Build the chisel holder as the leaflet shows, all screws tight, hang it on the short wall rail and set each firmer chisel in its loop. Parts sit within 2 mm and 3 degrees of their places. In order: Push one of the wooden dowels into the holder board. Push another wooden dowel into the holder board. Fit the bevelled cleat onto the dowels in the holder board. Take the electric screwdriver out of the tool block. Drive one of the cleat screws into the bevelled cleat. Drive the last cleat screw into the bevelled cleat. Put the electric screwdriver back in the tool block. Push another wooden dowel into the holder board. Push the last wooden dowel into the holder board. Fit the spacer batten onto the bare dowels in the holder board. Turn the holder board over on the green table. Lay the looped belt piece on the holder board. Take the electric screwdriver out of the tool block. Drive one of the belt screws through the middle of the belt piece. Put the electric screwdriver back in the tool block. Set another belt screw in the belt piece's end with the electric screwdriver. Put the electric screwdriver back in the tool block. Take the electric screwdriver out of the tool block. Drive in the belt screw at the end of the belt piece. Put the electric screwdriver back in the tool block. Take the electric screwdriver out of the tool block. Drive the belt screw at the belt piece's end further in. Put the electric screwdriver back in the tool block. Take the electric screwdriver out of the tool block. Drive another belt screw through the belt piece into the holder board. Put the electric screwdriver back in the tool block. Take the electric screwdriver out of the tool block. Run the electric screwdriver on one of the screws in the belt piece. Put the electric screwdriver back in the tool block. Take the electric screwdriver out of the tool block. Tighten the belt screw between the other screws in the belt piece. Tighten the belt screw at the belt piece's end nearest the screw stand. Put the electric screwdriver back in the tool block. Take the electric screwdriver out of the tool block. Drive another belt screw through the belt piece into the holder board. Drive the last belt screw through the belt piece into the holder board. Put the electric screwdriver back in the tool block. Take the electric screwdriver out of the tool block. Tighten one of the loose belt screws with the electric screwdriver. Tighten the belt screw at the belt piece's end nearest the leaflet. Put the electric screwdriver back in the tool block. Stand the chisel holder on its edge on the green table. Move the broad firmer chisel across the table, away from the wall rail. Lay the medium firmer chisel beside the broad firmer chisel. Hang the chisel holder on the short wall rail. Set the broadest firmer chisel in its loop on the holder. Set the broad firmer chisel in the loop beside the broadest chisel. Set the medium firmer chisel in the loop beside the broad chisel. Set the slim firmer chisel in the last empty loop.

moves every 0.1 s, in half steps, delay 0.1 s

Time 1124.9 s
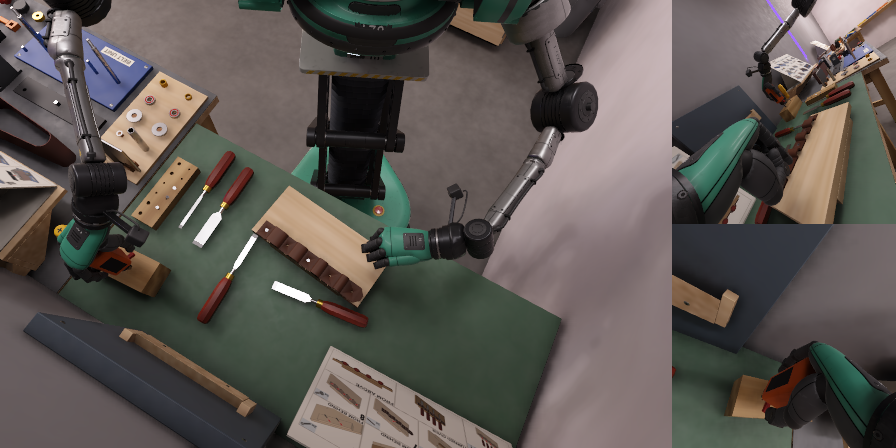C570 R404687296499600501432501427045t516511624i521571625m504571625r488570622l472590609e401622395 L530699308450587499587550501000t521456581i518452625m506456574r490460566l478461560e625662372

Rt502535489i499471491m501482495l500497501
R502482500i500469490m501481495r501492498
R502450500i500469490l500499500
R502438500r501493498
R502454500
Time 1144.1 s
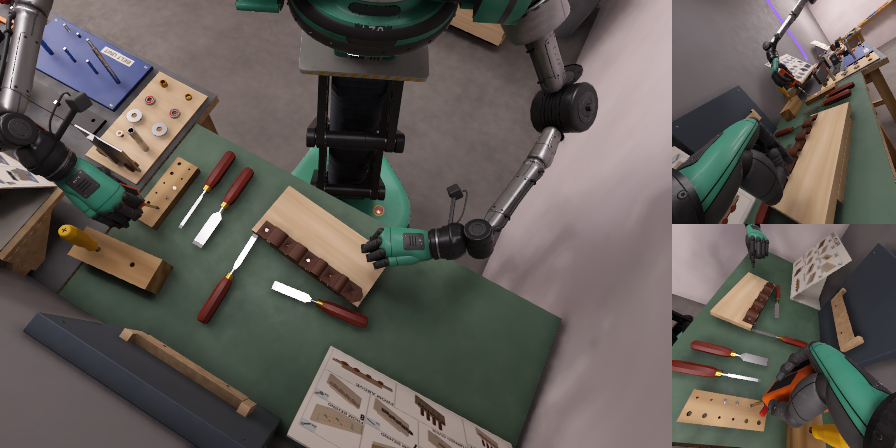C570 R412680327504597524572514432030t516517624i521558624m503566625r487562621l472584610e398616412 L530699308450587499587550501000t521456581i518452625m506456574r490460566l478461560e625662372

R500504500
R500506502
R500504502
R500504502
R501504502
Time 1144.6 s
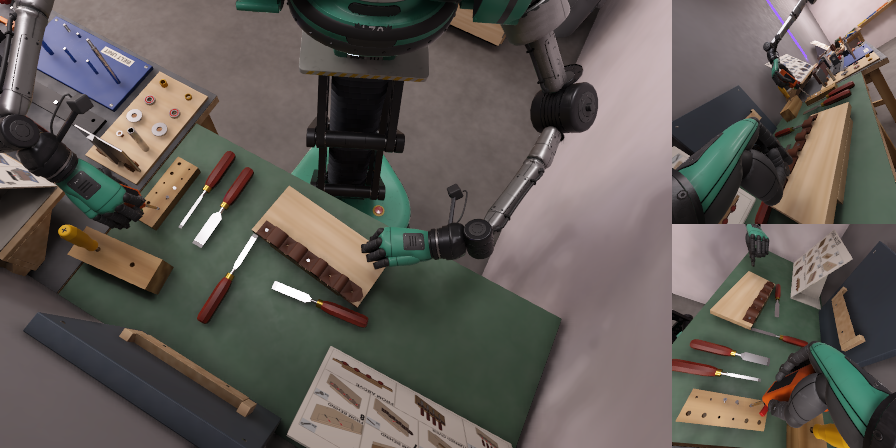C570 R412681327504597524572514432030t516517624i522558624m503566625r487562621l472584610e398616411 L530699308450587499587550501000t521456581i518452625m506456574r490460566l478461560e625662372

hold
R500504502
hold
hold
hold
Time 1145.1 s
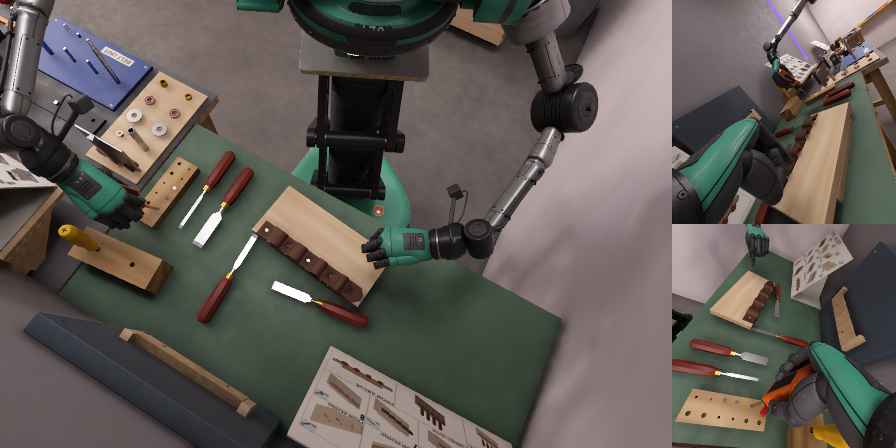C570 R412681327504597524572514432030t515517624i522558624m503566624r487562621l472584610e398616411 L530699308450587499587550501000t521456581i518452625m506456574r490460566l478461560e625662372

R500498502
R500492500t498538487r501493498
R499486498
R500480500498500500500
R502474519487500501500
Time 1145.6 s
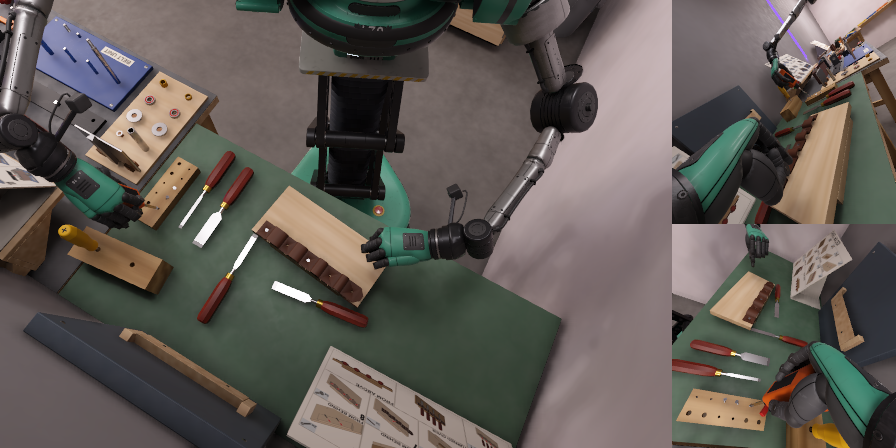C570 R411680327504597524572514432030t515517624i522558624m503566625r487562621l472584610e398616411 L530699308450587500587550501000t521456581i518452625m506456574r490460566l478461560e625662372

R503470542477500503500
R503468556470502503500
R504470554473500502500
R503482533484500500500e511504558
R502494511e505506522
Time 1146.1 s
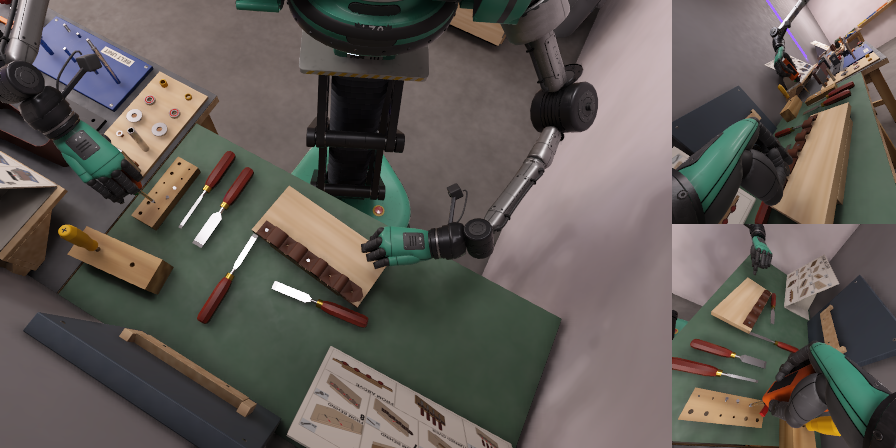C570 R412673337502600504572501430030t515517624i522557624m503566625r487562621l472584610e400613430 L530699308450587499587550501000t521456581i518452625m506456574r490460566l478461560e625662372

hold
hold
hold
hold
R543492491 L483498492
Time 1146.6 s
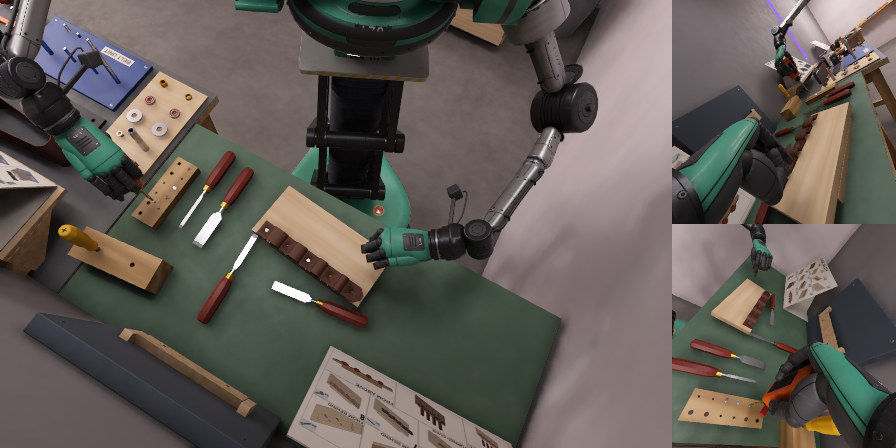C570 R412673337502600503572501430030t515517624i522557624m503566625r487562621l472584610e401614432 L530699308450587500587550501000t521456581i518452625m506456574r490460566l478461560e625662372

R583490478498500501500 L467500482
R603490470 L473500485
R601490472498500500500
R600488474
R600488476498500500500r501492497
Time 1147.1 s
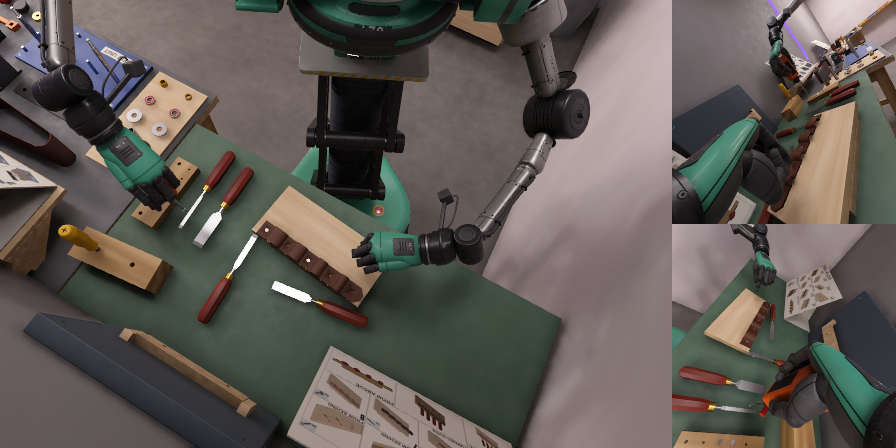C570 R433672331502600502572500430030t515517624i522557624m503566625r487562621l472584610e400614428 L526699305450587500587550501000t521456581i518452625m506456574r490460566l478461560e621663369

R600488474496500499500
R600490474 L500500500
R600490474
R600490474498500500500
R600490474
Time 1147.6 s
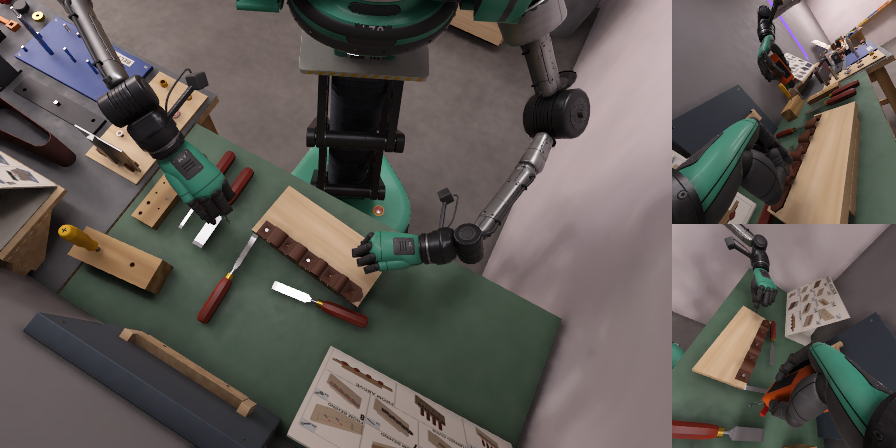C570 R459670324502600501572499430030t515517624i522557624m503566625r487562621l472584610e398615414 L526699306450587499587550501000t521456581i518452625m506456574r490460566l478461560e621663369

R600490474496500499500
R598488473e515506415
R594490475e525500411
R575506478
R550522487
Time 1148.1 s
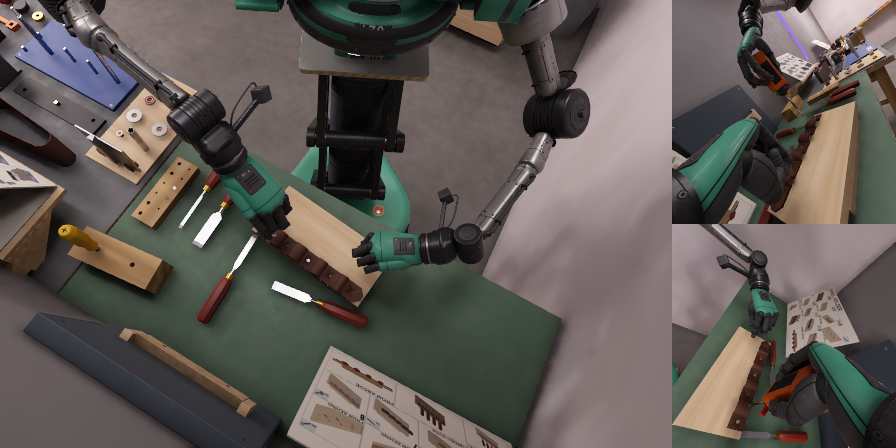C570 R485668317502600499572498430029t515517624i522557624m503566625r487562621l472584610e402617391 L526699306450587499587550501000t521456581i518452625m506456574r490460566l478461560e621663369

R524520495498500500500
hold
hold
hold
hold
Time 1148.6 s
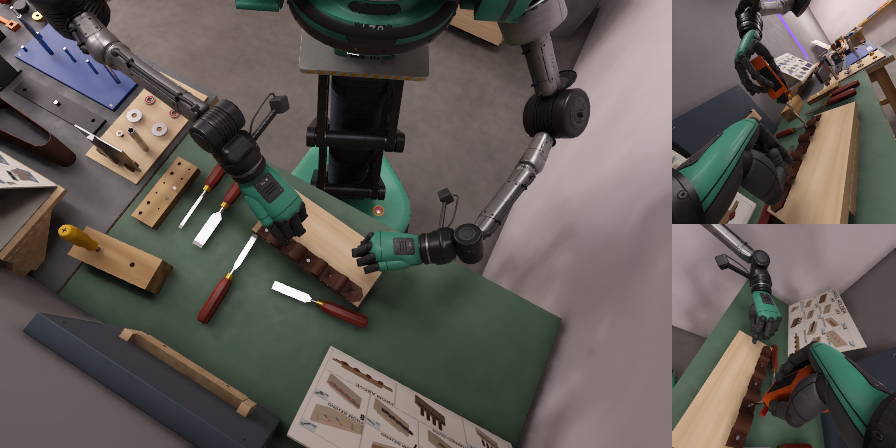C570 R489671316503600499572497430029t515517624i522557624m503566625r487562621l472584610e404619385 L526699306450587499587550501000t521456581i518452625m506456574r490460566l478461560e621663369

hold
hold
hold
R498498500
hold
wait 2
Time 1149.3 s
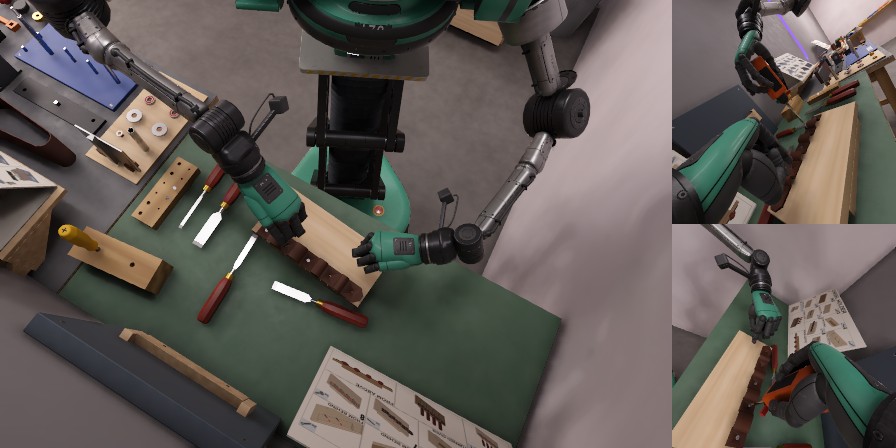C570 R489671315503600499572497430029t515517624i522557624m503566625r487562621l472584610e404619385 L526699306450587499587550501000t521456581i518452625m506456574r490460566l478461560e621663369

R500508500500500502500
R502518500497500503500
R501514502
hold
hold
hold
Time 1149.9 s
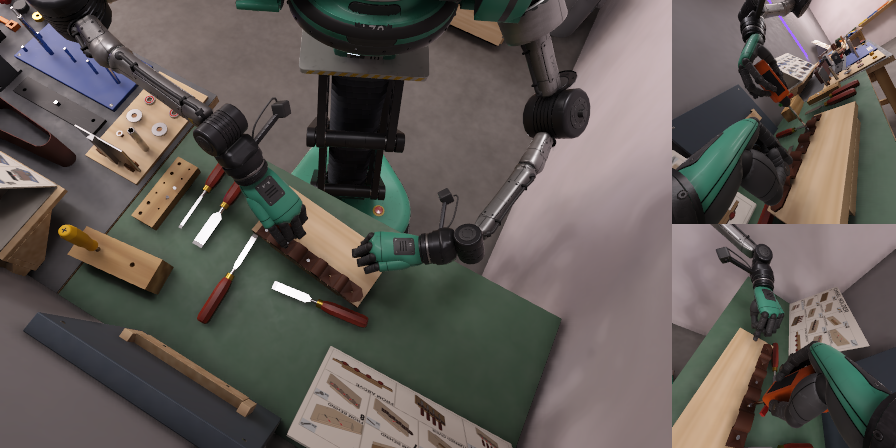C570 R489674315501600497572497430029t515517624i522557624m503566625r487562621l472584610e404619385 L526699306450587499587550501000t521456581i518452625m506456574r490460566l478461560e621663369

hold
R502504500
R502512500
hold
hold
hold
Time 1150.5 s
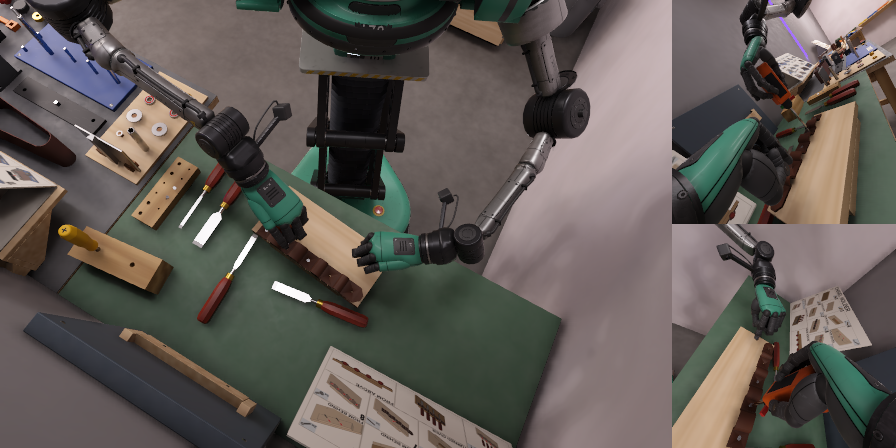C570 R489676315501600497572497430029t515517624i522557624m503566625r487562621l472584610e404620385 L526699306450587499587550501000t521456581i518452625m506456574r490460566l478461560e621663369

hold
hold
R500500502
R500502502
R500504502
R500504502
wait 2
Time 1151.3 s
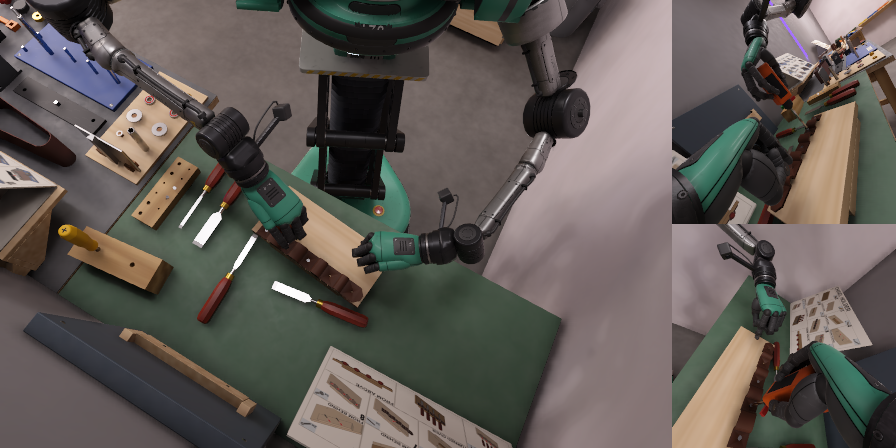C570 R489677316501600497572497430029t515517624i521557624m503566624r487562621l472584610e404620385 L526699306450587499587550501000t521456581i518452625m506456574r490460566l478461560e621663369

hold
R500506502502500500500
R500510502
R499516504
R499520504m502480490
R497522503504502501500
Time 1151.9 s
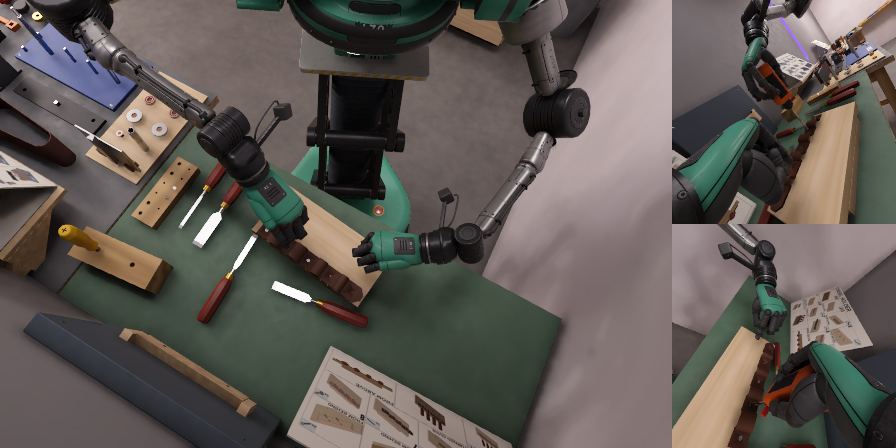C570 R490677316501600497572497431029t514517624i521557624m503566624r487563621l472584610e404620385 L526699306450587499587550501000t521456581i518452625m506456574r490460566l478461560e621663369

R496526501
Rt506539488i498486493m499487497r501495499
R494526501
R493526503
R493526503
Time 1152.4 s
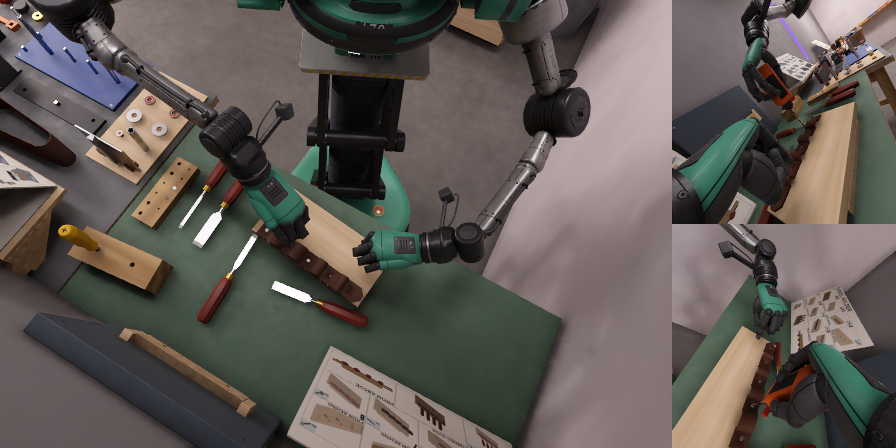C570 R490677316501600497572497431029t513518624i520556623m503567625r488564621l472584610e405621384 L526699306450587499587550501000t521456581i518452625m506456574r490460566l478461560e621663369

hold
R494526501
hold
hold
R496524501
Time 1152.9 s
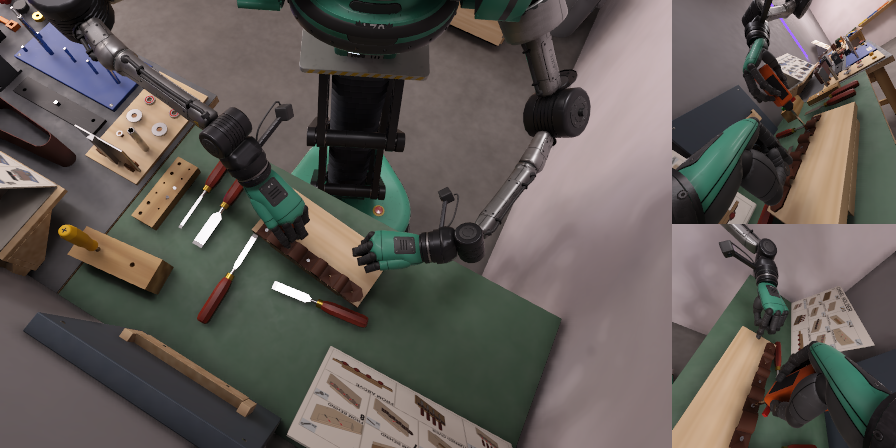C570 R490678316501600497572497431029t513518624i520556623m503568625r488564622l472584610e405621384 L526699306450587499587550501000t521456581i518452625m506456574r490460566l478461560e621663369

hold
hold
hold
R494516499
R494512499502502500500
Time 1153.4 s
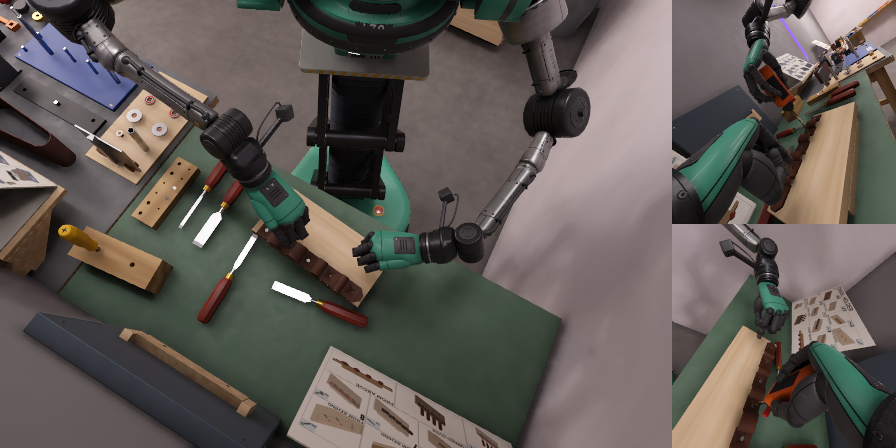C570 R490678316501600497572497431029t512518624i520556623m503568625r488565622l472584610e405621384 L526699306450587499587550501000t521456581i518452625m506456574r490460566l478461560e621663369

R495508497
R496504499
hold
R498504500
hold
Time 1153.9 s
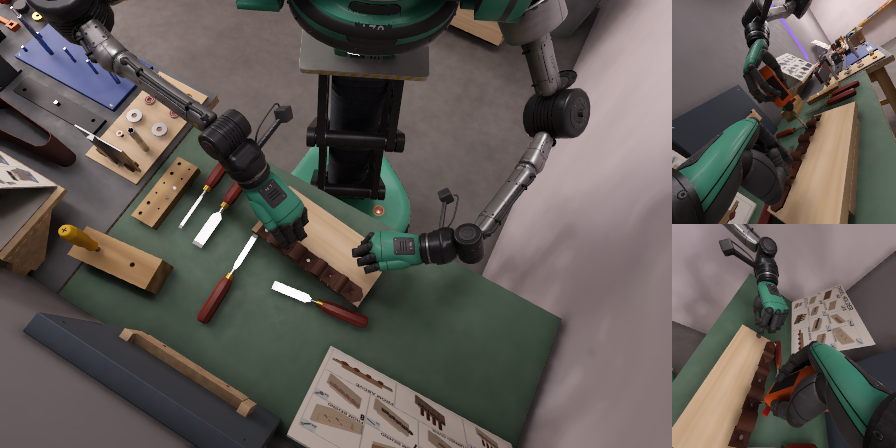C570 R490678316501600498572498431029t513518624i520556623m503568625r488565622l472584610e405621384 L526699306450587499587550501000t521456581i518452625m506456574r490460566l478461560e621663369

hold
R498500500
R498494500500502500500t506537488m502485495r501492497
R498490500
R500488500
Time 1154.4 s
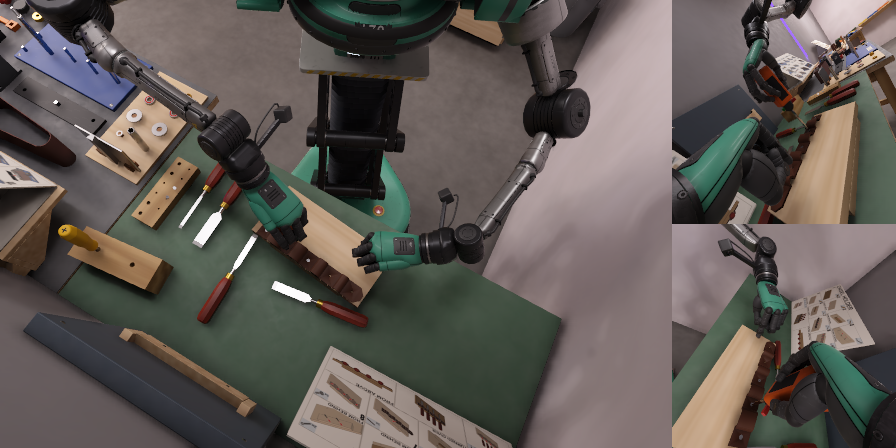C570 R489678316501600498572498430029t515519624i520557623m503568626r488565622l472584610e405621384 L526699306450587499587550501000t521456581i518452625m506456574r490460566l478461560e621663369

Rt501536488i500484493r500494498
hold
hold
R500496500
Rt500536488i499487494m501484494
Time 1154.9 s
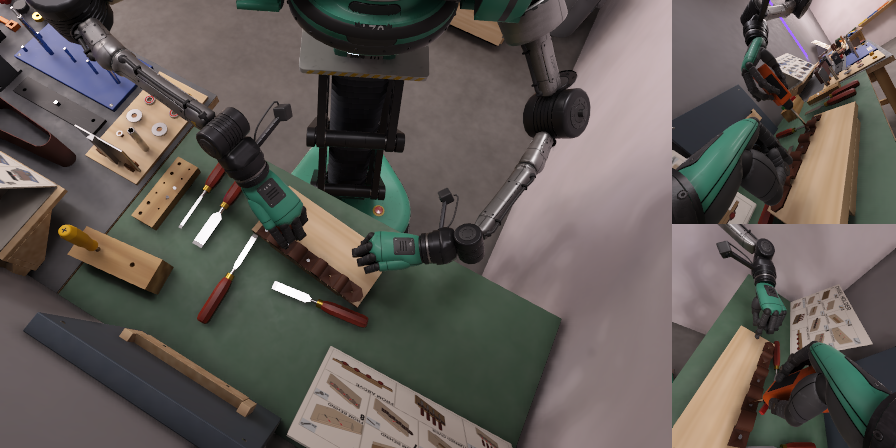C570 R489677316501600498571498430028t516519624i521555623m503568626r487564622l472584610e404620385 L526699306450587499587550501000t521456581i518452625m506456574r490460566l478461560e621663369

hold
hold
R500498502495500503500t499536488m502483494r501493498
R501500502493500504500
R501500504
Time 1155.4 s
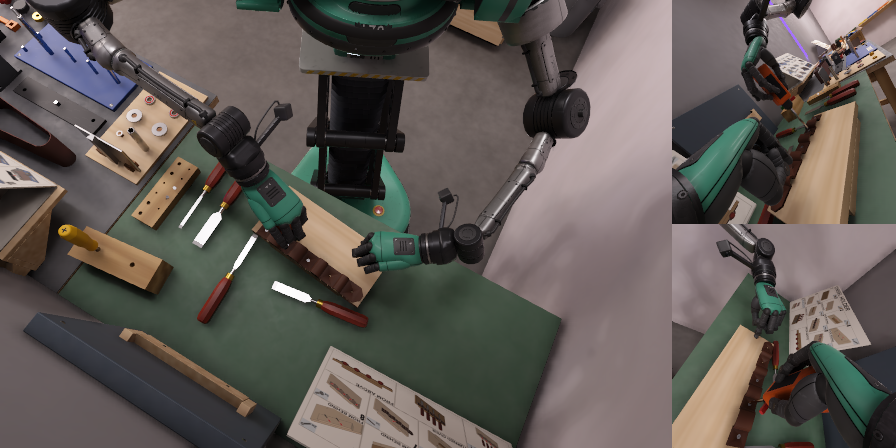C570 R489677315500600496571497430026t516520624i522554623m502569626r487564622l472584610e404620385 L526699306450587499587550501000t521456581i518452625m506456574r490460566l478461560e621663369

Rt498535487i498490495r501492497
hold
hold
hold
R500498500
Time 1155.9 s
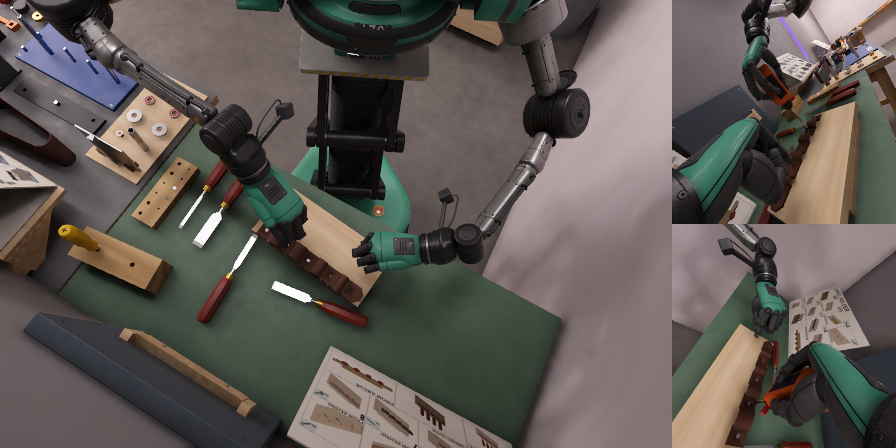C570 R489677316499600495571497430027t513520624i521554622m502569626r487565622l472584610e404621385 L526699306450587499587550501000t521456581i518452625m506456574r490460566l478461560e621663369

R498498500
hold
Rt499535488m503482493r502491497
hold
hold
hold
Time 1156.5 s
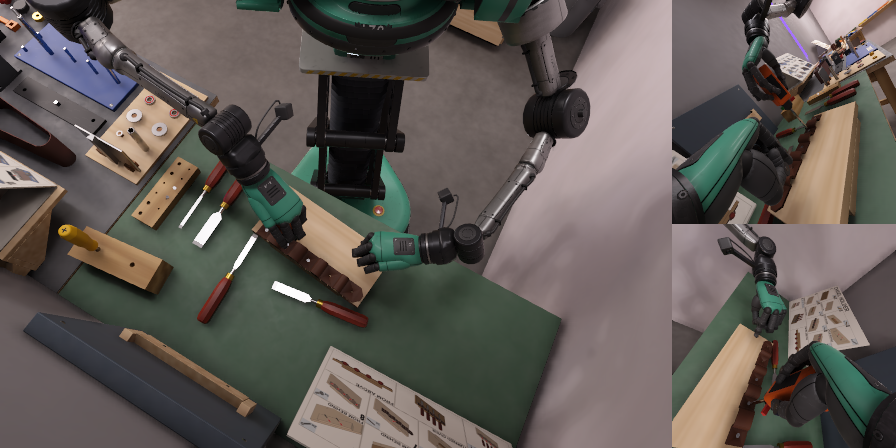C570 R489677316499600495571497430027t512520624i521553622m503569626r487566623l472584610e404621385 L526699306450587499587550501000t521456581i518452625m506456574r490460566l478461560e621663369

R503498503t501535488i500491496
R505496503
hold
hold
R500498500
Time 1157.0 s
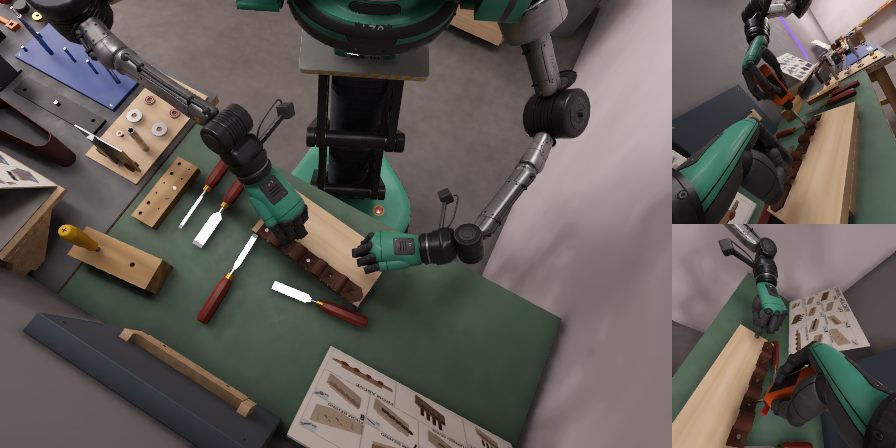C570 R490677316499600495572497430026t512520624i522552622m504570626r488567623l472584610e404621385 L526699306450587499587550501000t521456581i518452625m506456574r490460566l478461560e621663369

Rt502535488i498493497m501481492r501489496
hold
hold
R498498500
R497498497
R497496497
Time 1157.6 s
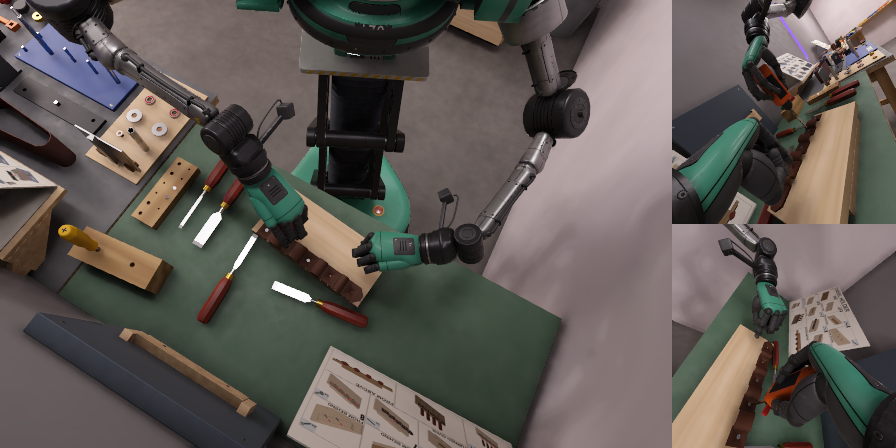C570 R489677316499600495572497430027t512520624i520553622m503570626r487566623l472584610e404621385 L526699306450587499587550501000t521456581i518452625m506456574r490460566l478461560e621663369

R498496500
hold
hold
hold
R480468497
R456442494500498500500
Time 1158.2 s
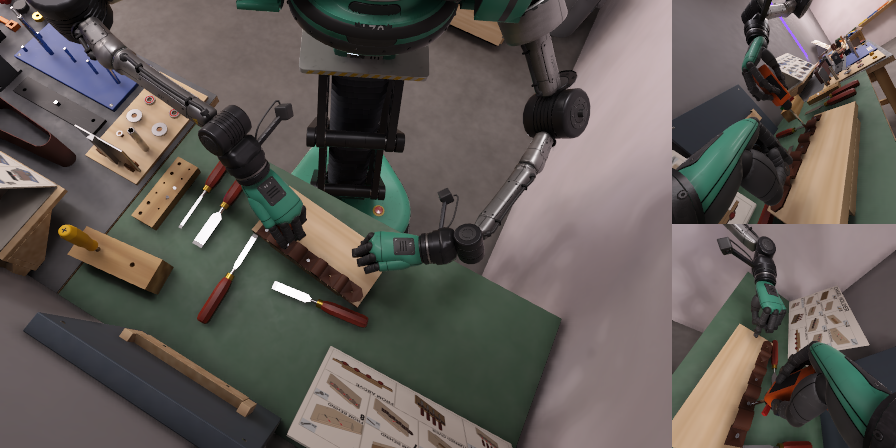C570 R489677315499600495571497430027t512520624i520553622m503570626r487566623l472584610e404621385 L526699306450587499587550501000t521456581i518452625m506456574r490460566l478461560e621663369

R425448487
R403474484500496500500
R389490483500496500500
R385492484500496500500
R387492484500496500500
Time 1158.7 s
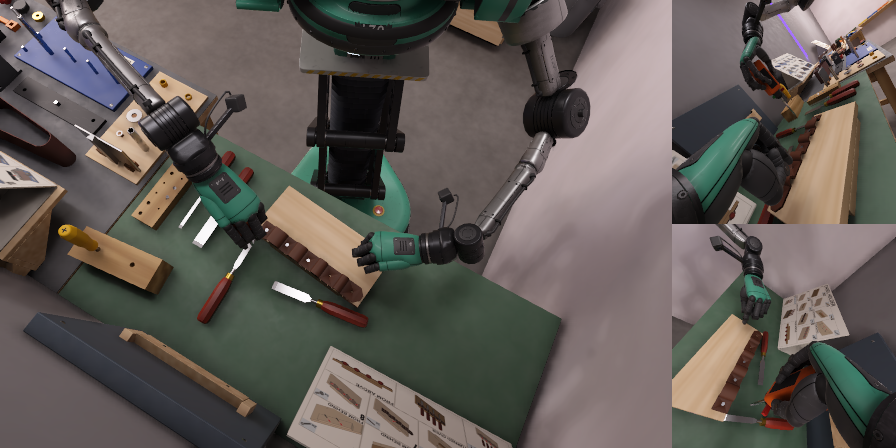C570 R469668312499600495573497432027t512520624i520553622m503570626r488566623l472584610e400617397 L526699306450587499587550501000t521456581i518452625m506456574r490460566l478461560e621663369

R387490482
R387490482500498500500
R387488482498496500500
R388490480t503535488i500494497m502480491
R388492480500496500500
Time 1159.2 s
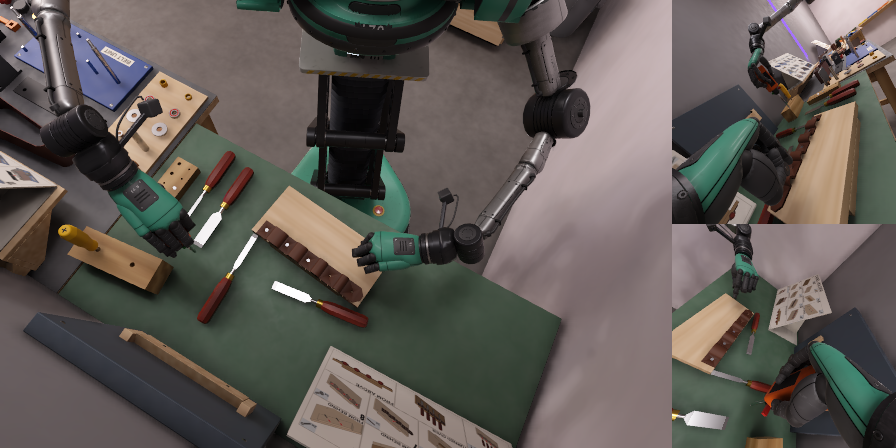C570 R439666308501600494575496434027t512520624i520553622m503570626r488566623l472584610e399616405 L526699306450587499587550501000t521456581i518452625m506456574r490460566l478461560e621663369

R388492480500496500500
R393494482500496500500
R413506486
R441518490
R468516497
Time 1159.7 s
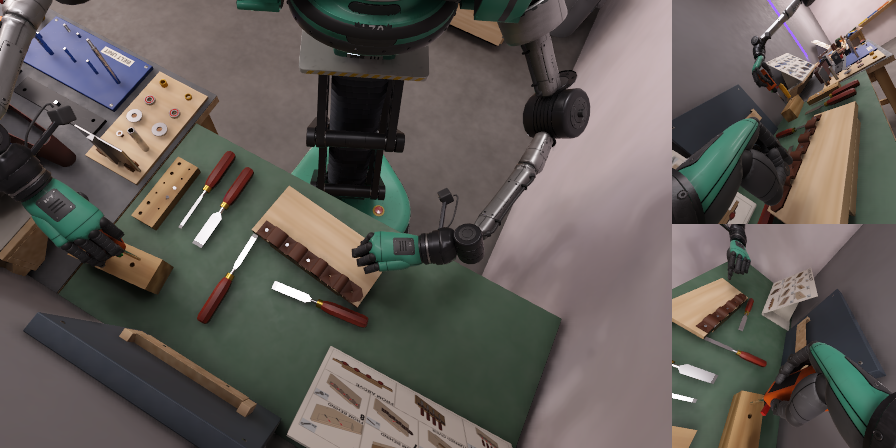C570 R411666303502600494577494437027t513520624i521553622m504569626r488566622l472584610e399617401 L526699306450587499587550501000t521456581i518452625m506456574r490460566l478461560e621663369

hold
hold
hold
R502498500
hold
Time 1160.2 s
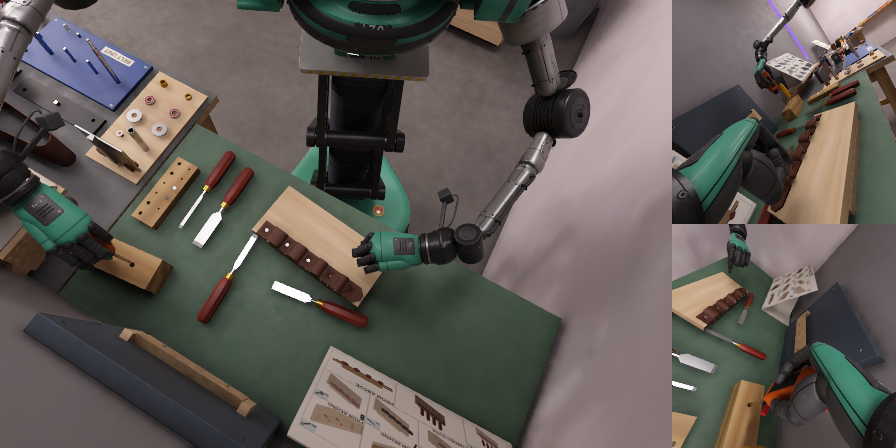C570 R407668303502600494577495436027t513520624i521553622m504569626r488566622l472584610e400617400 L526699306450587499587550501000t521456581i518452625m506456574r490460566l478461560e621663369

hold
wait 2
Ri499495498
hold
R502496500
hold
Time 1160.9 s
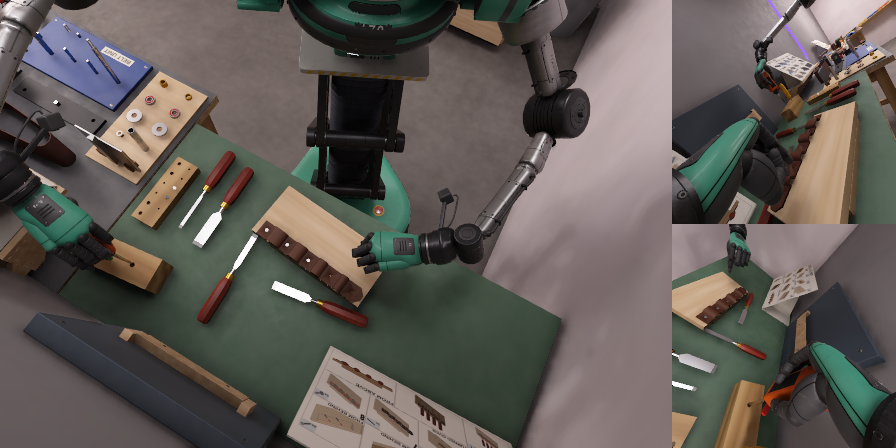C570 R407668303502600494577495436027t513520624i521553622m504569626r488566622l472584610e400617400 L526699306450587499587550501000t521456581i518452625m506456574r490460566l478461560e621663369

hold
hold
R500502498
R499508496
R501514496
R500514500
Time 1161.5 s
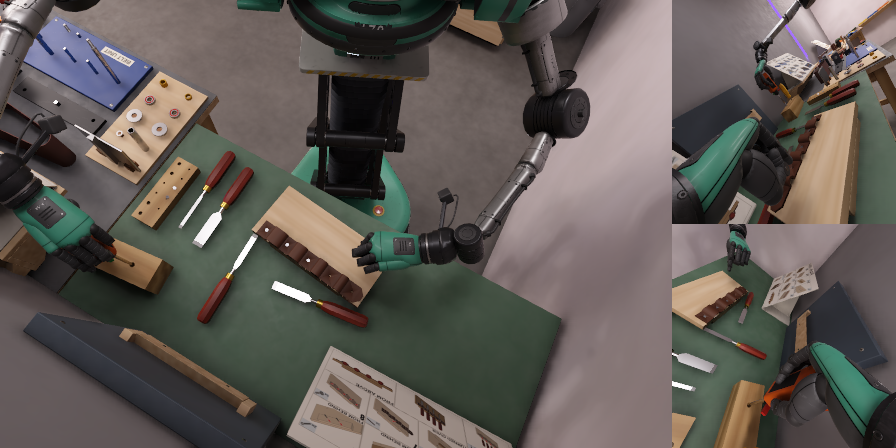C570 R408670302502600494577495436027t513520624i521553622m504569626r488566622l472584610e400618399 L526699306450587499587550501000t521456581i518452625m506456574r490460566l478461560e621663369

R500514500
R500510502
R502506500
R502500500i499496499m501479491r501489496
hold
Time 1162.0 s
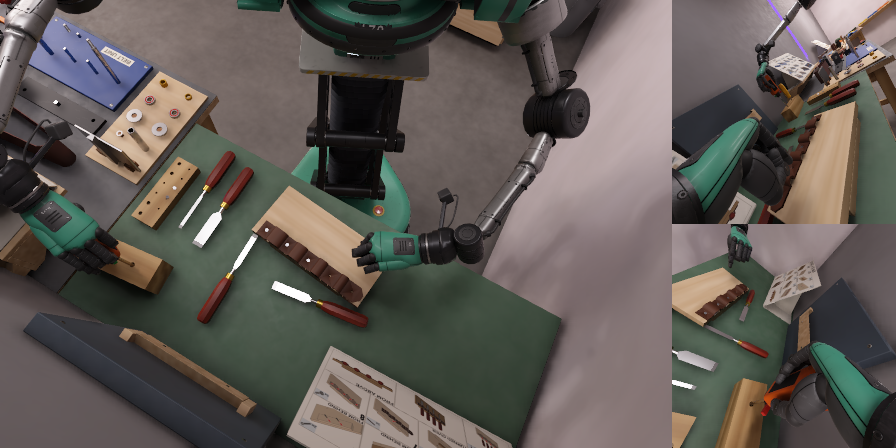C570 R408673302502600494577495436027t513520624i521553622m504569626r488566622l472584610e400618399 L526699306450587499587550501000t521456581i518452625m506456574r490460566l478461560e621663369

hold
R501518502
R501540502
R501554502
R501550502
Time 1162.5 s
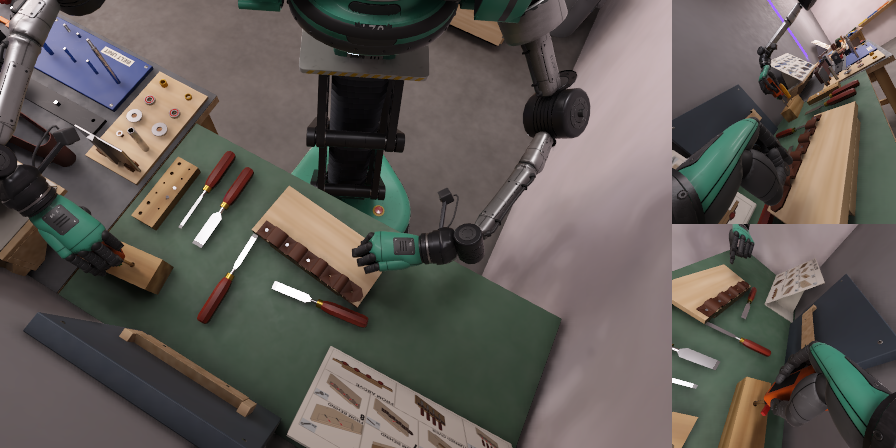C570 R408679302502600494577495436027t513520624i521553623m503569626r488566622l472584610e400619399 L526699306450587499587550501000t521456581i518452625m506456574r490460566l478461560e621663369

R501534502
R501516502
R501508502
R501506502
R500502502
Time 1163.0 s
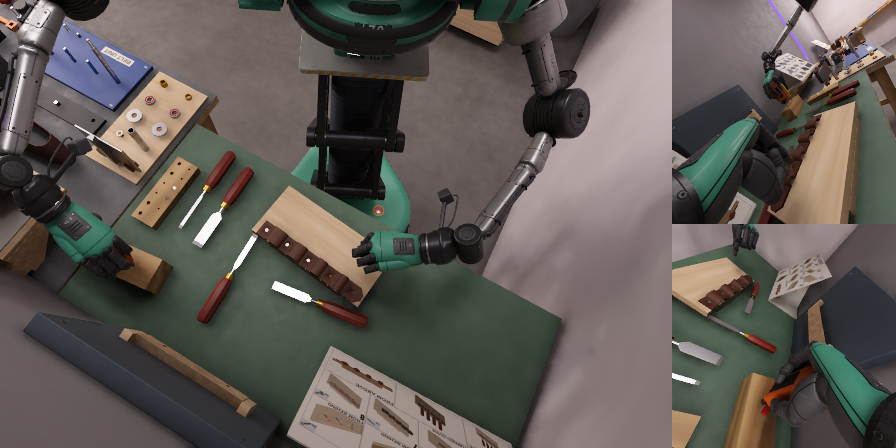C570 R408687302502600494577495436027t513520624i520553623m502569626r488565622l472584610e400621398 L526699306450587499587550501000t521456581i518452625m506456574r490460566l478461560e621663369

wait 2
R500502500t500527493i500497499m502485494r501492497
Rt500509498i500499499m501494498r500497499
R500502500500498500500t500499500i500501500m500501500r500501500
Rt500499500i500502500m500501500r500501500l500502500
Rt500499500i500503501m500502500r500502500l500501500
Rt500499500i500503501m500502500r500502500l500503500
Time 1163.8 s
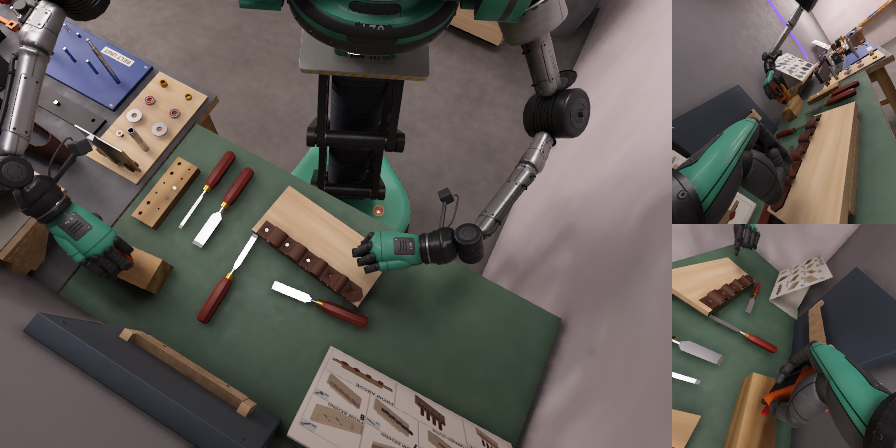C570 R408687302502600494578495437031t513517624i521554623m502571626r487567622l472585610e400621398 L526699306450587499587550501000t521456581i518452625m506456574r490460566l478461560e621663369

Rt500496500i500509501m500505500r500507500l500505499
Rt501492500i500522501m501509499r500512499l500510497
Rt501489500i500525501m501513499r501513500l500512495
Rt501488500i500523501m501513499r500514500l500512495
Rt501494501m501508500r500511500
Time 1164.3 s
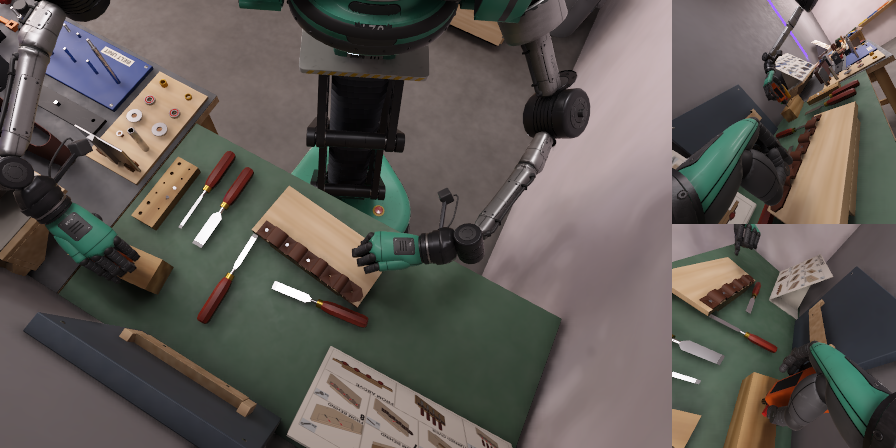C570 R408687302502600494578495437059t514508624i521579625m503584625r488581622l472597606e400621398 L526699306450587499587550501000t521456581i518452625m506456574r490460566l478461560e621663369

Rl500504498
Rt501501500i500502500
Rt500501500l500499500
Rl500498501
Rl500498501
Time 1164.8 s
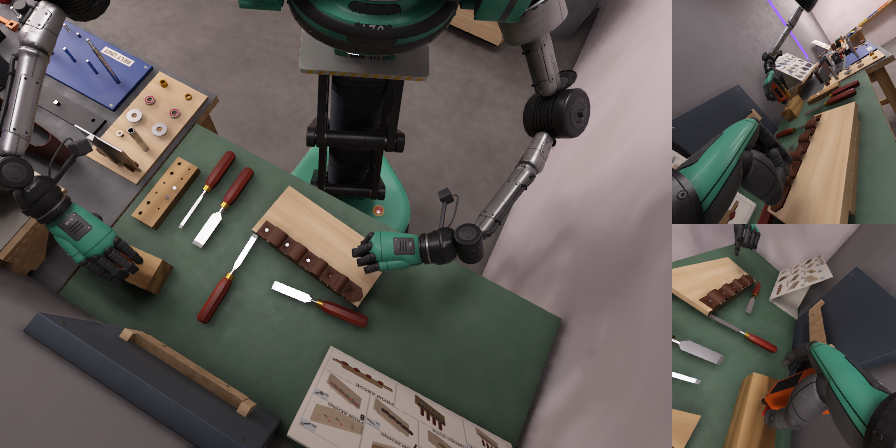C570 R408687302502600494578495437070t515504624i521589625m504589625r487590622l473599605e400621398 L526699306450587499587550501000t521456581i518452625m506456574r490460566l478461560e621663369

Rl500499501
Rl500498501
Rl500497501
R500498500500504500500l500497501
R493496494504516499500l500497501
R488496491508528500500l500497501
R485496486510536500500l500498501
R485496486508536500500
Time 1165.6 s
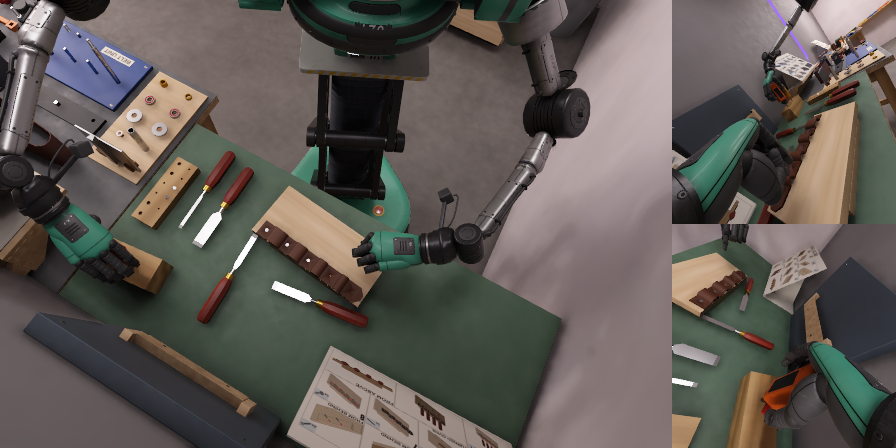C570 R407687301501600497570497429070t515504625i521589625m504589625r487590622l473592608e400621398 L526699306450587499587550501000t521456581i518452625m506456574r490460566l478461560e621663369

R492500492506522499500
R497506497
R500506500
hold
hold
